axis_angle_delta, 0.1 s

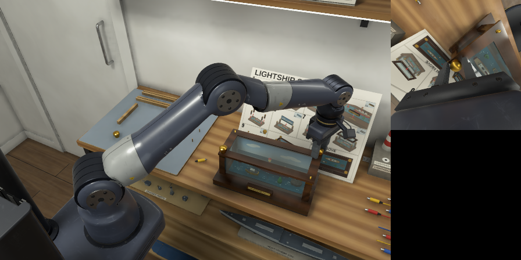R 533 -437 139, 0 0 -100, -93 37 0, 33. Base. Camera -259 -485 877, 64 40 -66, 48 -88 -6

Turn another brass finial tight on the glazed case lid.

position: 0.0 0.0 0.0; rotation: 0.00 0.00 1.00 28.7
base: 0.0 0.0 0.0
